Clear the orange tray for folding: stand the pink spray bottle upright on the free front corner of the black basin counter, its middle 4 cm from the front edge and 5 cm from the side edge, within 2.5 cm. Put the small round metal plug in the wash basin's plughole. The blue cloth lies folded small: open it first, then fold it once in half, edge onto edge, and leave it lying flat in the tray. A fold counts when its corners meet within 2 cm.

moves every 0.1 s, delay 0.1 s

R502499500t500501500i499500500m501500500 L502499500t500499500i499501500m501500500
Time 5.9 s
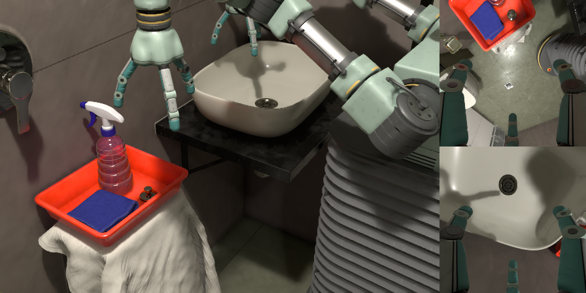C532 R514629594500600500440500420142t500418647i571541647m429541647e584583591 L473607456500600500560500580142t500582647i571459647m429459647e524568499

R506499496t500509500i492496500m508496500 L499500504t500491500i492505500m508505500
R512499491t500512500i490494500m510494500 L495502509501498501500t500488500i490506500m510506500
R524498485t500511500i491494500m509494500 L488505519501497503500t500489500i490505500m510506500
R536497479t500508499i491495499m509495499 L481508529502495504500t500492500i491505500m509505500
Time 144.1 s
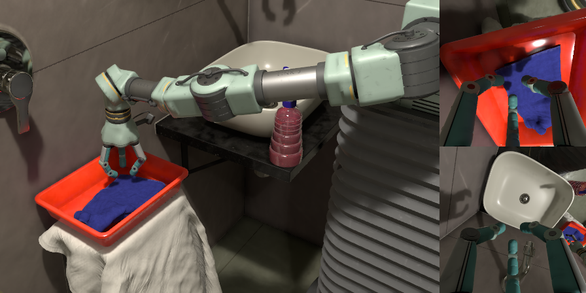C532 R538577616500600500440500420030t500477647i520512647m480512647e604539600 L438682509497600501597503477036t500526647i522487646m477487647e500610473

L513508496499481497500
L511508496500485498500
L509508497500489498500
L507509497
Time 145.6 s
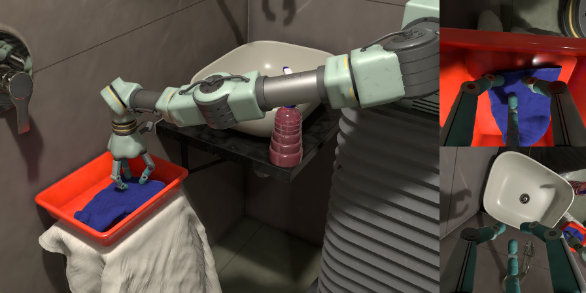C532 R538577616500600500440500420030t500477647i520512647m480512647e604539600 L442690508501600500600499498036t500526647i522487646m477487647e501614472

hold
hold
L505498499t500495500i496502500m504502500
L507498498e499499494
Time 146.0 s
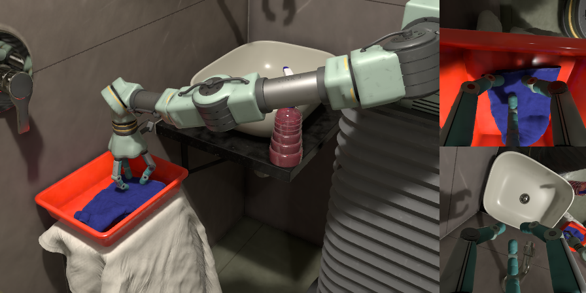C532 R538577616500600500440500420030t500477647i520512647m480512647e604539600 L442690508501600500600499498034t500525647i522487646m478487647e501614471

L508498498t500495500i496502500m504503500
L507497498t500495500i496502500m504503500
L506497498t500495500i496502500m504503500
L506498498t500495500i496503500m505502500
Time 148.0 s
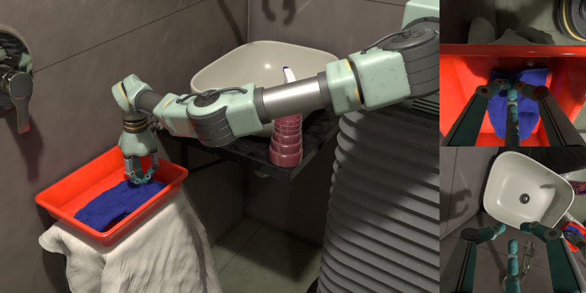C532 R538577616500600500440500420030t500477647i520512647m480512647e604539600 L450687506501600500600499492001t500507648i508494648m493495649e499615457

L502498499
hold
hold
hold
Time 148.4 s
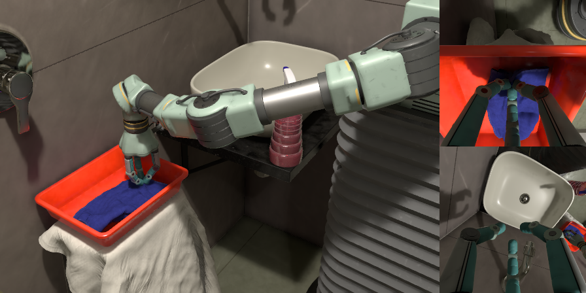C532 R538577616500600500440500420030t500477647i520512647m480512647e604539600 L450687506501600500600499491001t500507648i508494648m493495649e499615457

hold
L500498500
hold
L500498501
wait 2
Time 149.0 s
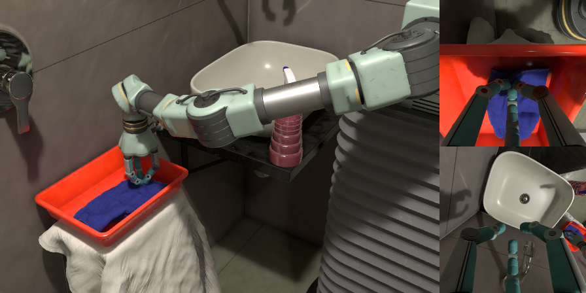C532 R538577616500600500440500420030t500477647i520512647m480512647e604539600 L449687506501600500600499491001t500507648i508494648m493495649e499615458

hold
L497498503498500500500
L493498506497500499500
L491500508496500499500
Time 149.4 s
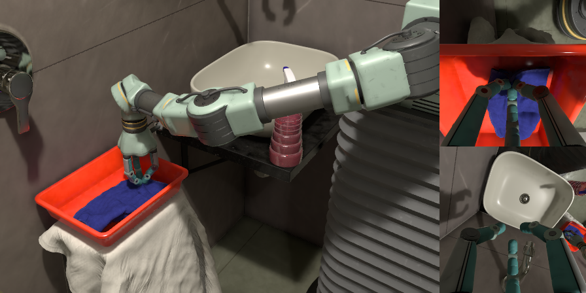C532 R538577616500600500440500420030t500477647i520512647m480512647e604539600 L448687507501600498600499491001t500507648i508494648m493495649e499614462

L493503507496500499500
L497505504497500499500
L500507502
L502505499
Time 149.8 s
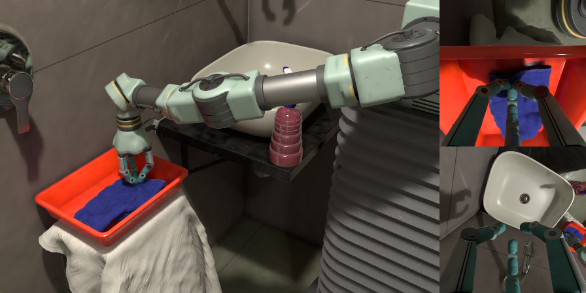C532 R538577616500600500440500420030t500477647i520512647m480512647e604539600 L445689509503600495600496492001t500507648i508494648m493495649e502613475

hold
hold
hold
hold
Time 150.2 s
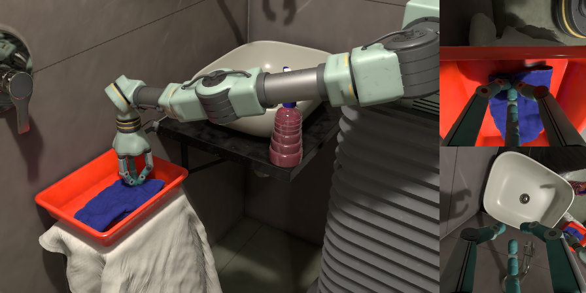C532 R538576616500600500440500420030t500477647i520512647m480512647e604539600 L445690509503600495600497491001t500507648i508494648m493495649e502613477

hold
hold
hold
hold
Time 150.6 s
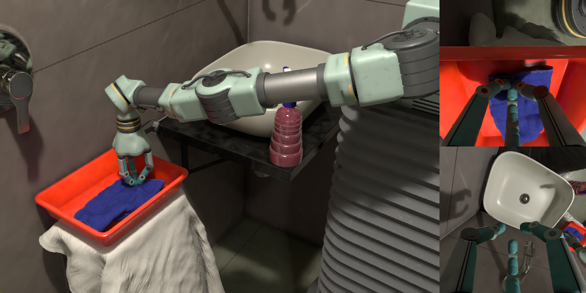C532 R538577616500600500440500420030t500477647i520512647m480512647e604539600 L445690509503600495600497491001t500507648i508494648m493495649e502613477

hold
hold
hold
hold
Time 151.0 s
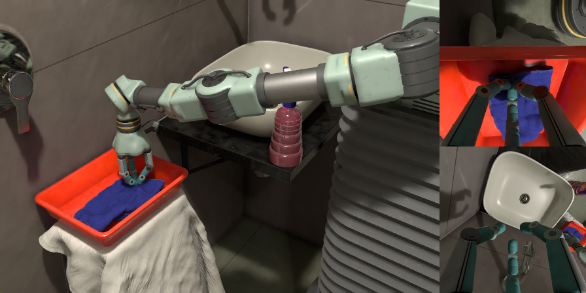C532 R538577616500600500440500420030t500477647i520512647m480512647e604539600 L445690509503600495600497491001t500507648i508494648m493495649e502613477

hold
hold
L505499498
L507499497t500472479i466521468m533521467
L508499497t500493492i486509487m513509487
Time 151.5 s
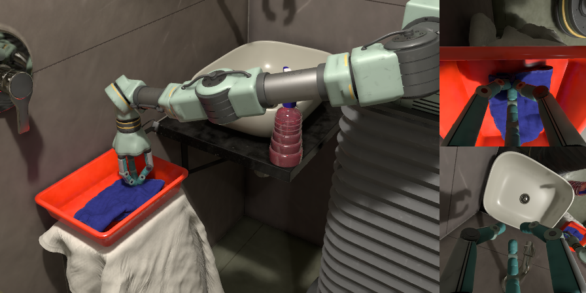C532 R538577616500600500440500420030t500477647i520512647m480512647e604539600 L445690509503600495600497491001t500507648i508494648m493495649e502614475

L508499497t500513498i508497497m490496497
L508499497t500518499i514493499m484492499
L507498497t500520501i516491501m482490500
L507497497t500511501m489493501
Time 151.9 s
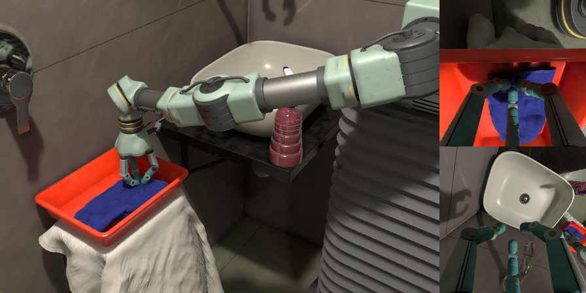C532 R538577616500600500440500420030t500477647i520512647m480512647e604539600 L447690509503600495600497491022t500521646i516491645m484491646e501615470

L506497498t500503501i508496501m496498501
L506498498i505497501
L506498498t500495498i494504498m506504498
L506498498t500488495i483510493m515509493
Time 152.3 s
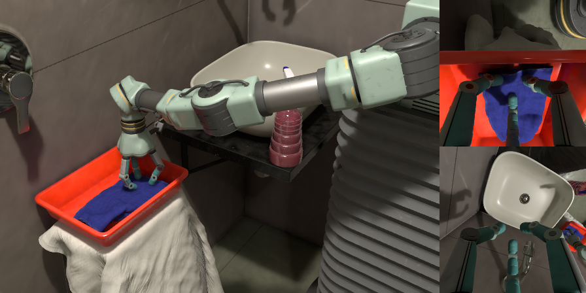C532 R538577616500600500440500420030t500477647i520512647m480512647e604539600 L448690508503600495600497492038t500527647i524486646m477487647e500615467

Lt500485494i479512491m518511491
L504498499t500491497i487507495m511506495
L503497499t500498501i498501501m501501501
L503492499t500503503i502498503m498497503
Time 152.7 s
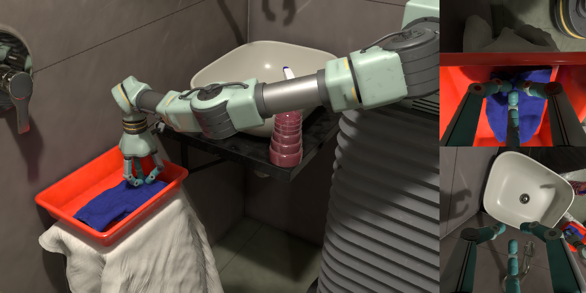C532 R538577616500600500440500420030t500477647i520512647m480512647e604539600 L449690508503600495600497491006t500514642i508495641m491496641e500616466

L502485499i503498503m497497503
L499477498t500502502i503498503
L495472497501500501500m497498502
L487469496503500501500t500510502i511494503m489494503
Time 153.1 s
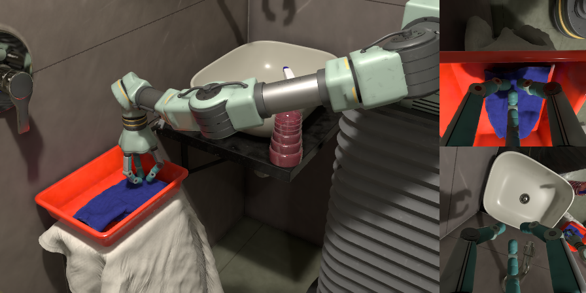C532 R538577616500600500440500420030t500477647i520512647m480512647e604539600 L449685508503600495600497491013t500517645i512493644m488493644e499613464

L481469494504500502500
L480474493504500502500t500507501
L485479494503500502500
L492487496i502499500
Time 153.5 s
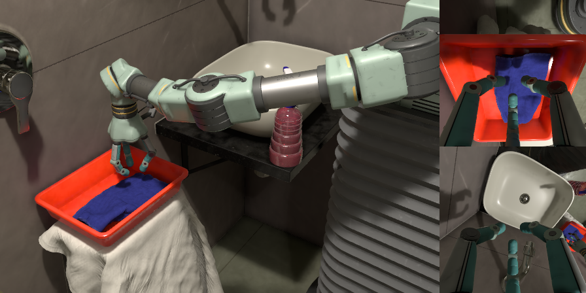C532 R538577616500600500440500420030t500477647i520512647m480512647e604539600 L442675506501600499600499491035t500526647i521488647m478487646e498608463

hold
hold
L502498500
hold
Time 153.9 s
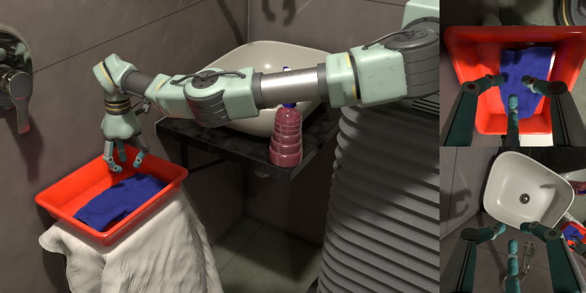C532 R538577616500600500440500420030t500477647i520512647m480512647e604539600 L440674505500600500600500491036t500526647i522487647m477487646e497607464

hold
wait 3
L504498499
hold
hold
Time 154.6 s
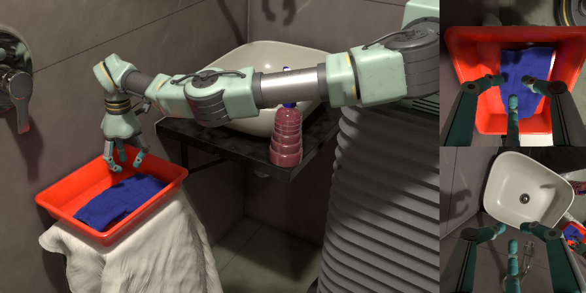C532 R538577616500600500440500420030t500477647i520512647m480512647e604539600 L440674505500600500600500491036t500526647i522487647m477487646e497607463

hold
hold
L501498496501497500500t500495500i495503500m507504500
L499498492501493501500m509505500
L496498486501488501500t500495500m504502500
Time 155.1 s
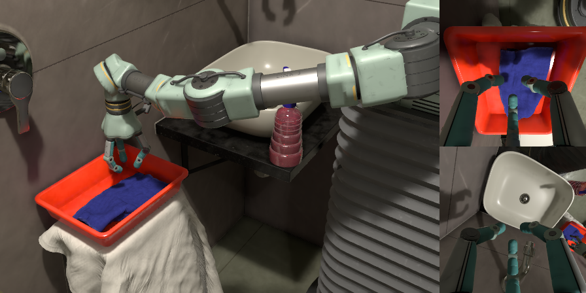C532 R538577616500600500440500420030t500477647i520512647m480512647e604539600 L440674505500600500600500493031t500523647i521488647m480489647e497607462

L493498481501483502500t500495500i495503500m504502500
L491497476501480502500t500499499i498501499m502501499
L490497475501478502500t500491496i489507494m512507494
L490497474501477502500t500497500i498501500m502501500
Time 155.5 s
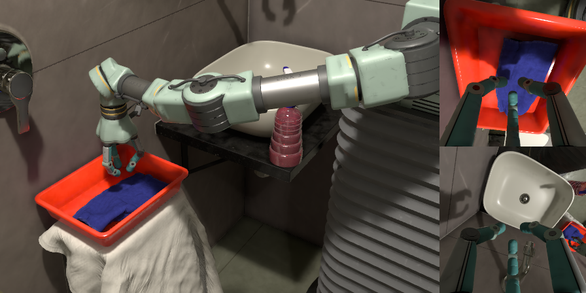C532 R538577616500600500440500420030t500477647i520512647m480512647e604539600 L437674497498600501599502517016t500518645i514492645m487493645e497607456

L490498475501477502500t500490496i488507494m511506494
L491498474501477502500t500483490i479512485m520512485
L491498475501478502500t500503501i503498502m496497502
L490497474501478503500t500507504
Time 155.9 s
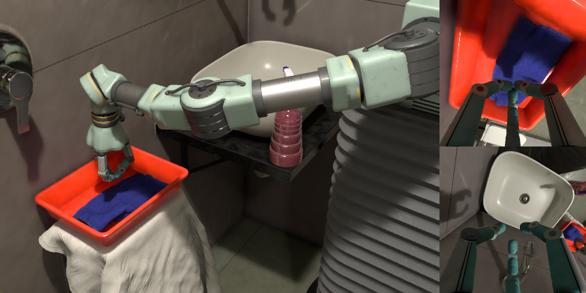C532 R538577616500600500440500420030t500477647i520512647m480512647e604539600 L433674489496600501592503540000t500508642i506498641m495498641e496607451

L490497475501477503500
L490498474501477502500t500503502
L491498475502477502500m498499501
L491498476501478502500
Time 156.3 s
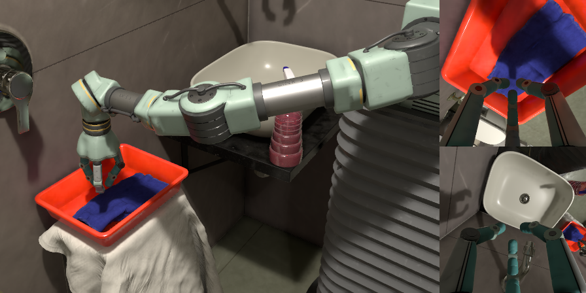C532 R538577616500600500440500420030t500477647i520512647m480512647e604539600 L429674480493600501577505563015t500516646i513492646m487492646e496607447

L492497477501479502500
L494497482501483502500
L496497486501488502500
L499498492500493501500
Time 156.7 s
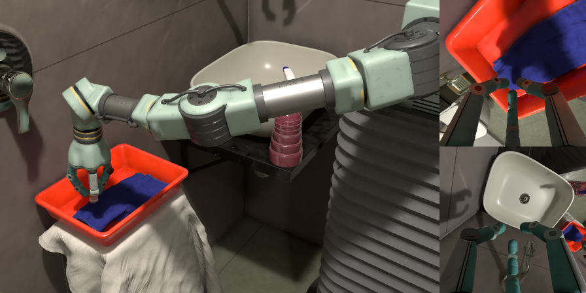C532 R538577616500600500440500420030t500477647i520512647m480512647e604539600 L426674473490600500560505580016t500516646i513492646m486492646e496606444

hold
hold
hold
hold
